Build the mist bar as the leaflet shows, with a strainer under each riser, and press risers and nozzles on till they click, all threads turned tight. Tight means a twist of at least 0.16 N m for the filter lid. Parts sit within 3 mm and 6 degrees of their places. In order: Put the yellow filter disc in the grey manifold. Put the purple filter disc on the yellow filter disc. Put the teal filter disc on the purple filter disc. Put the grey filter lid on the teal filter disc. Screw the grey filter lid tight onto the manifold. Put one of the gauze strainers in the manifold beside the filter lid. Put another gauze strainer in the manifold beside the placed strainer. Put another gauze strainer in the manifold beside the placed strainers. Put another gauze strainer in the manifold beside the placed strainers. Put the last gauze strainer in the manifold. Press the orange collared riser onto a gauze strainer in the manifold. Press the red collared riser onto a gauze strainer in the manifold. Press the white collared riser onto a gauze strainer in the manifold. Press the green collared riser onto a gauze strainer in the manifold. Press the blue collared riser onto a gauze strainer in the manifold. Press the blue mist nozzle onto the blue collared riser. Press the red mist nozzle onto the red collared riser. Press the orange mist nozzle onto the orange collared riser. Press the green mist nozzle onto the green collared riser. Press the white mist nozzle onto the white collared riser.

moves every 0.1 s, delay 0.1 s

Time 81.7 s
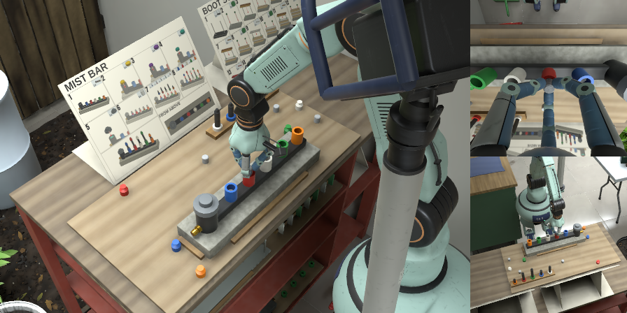C546 R510736466501600500405501469014t500486646i512508646m486508646e556609430

hold
hold
Rt500506497i494495497m508497496
Rt500502499i498498499m503499499
Rt500499500i501501500m499500500
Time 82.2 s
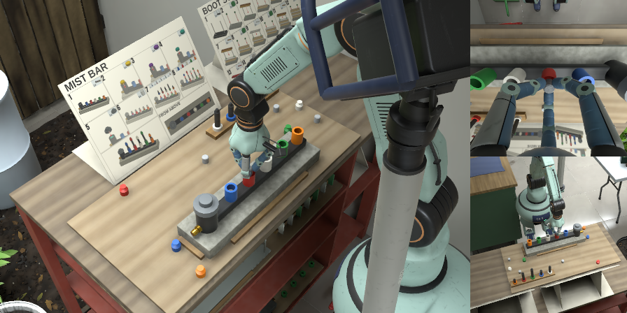C546 R510736466501600500405501469014t500486646i513508646m486508646e556609430

Rt500497500i502502500m497501500
Rt500495500i504502500m496502500
hold
Rt500496500i503501500
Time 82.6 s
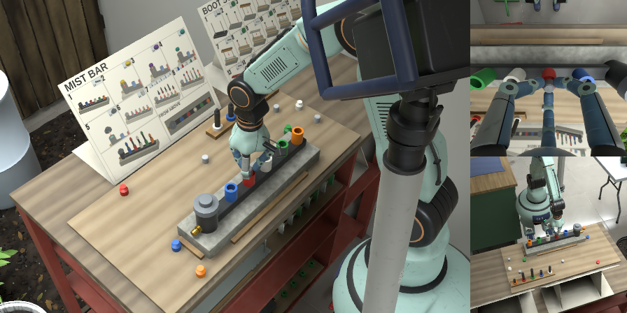C546 R510736466501600500405501469021t500482646i516510646m483510646e556609430

Ri502501500
R500498500t500495500i504503500m496502500
R497489503i504502500
R493481508
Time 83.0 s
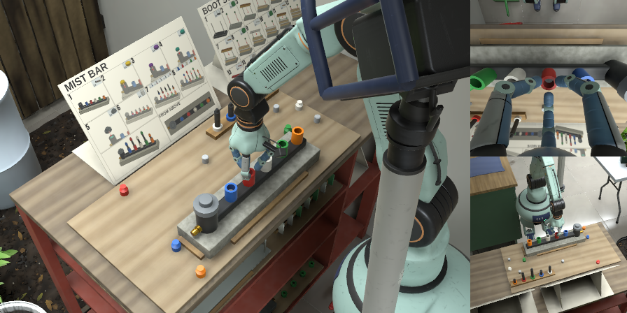C546 R509735466501600500405501469029t500477646i519511646m481511646e557609429

R483486519t500498500
R473497530
R468507535
R468513535
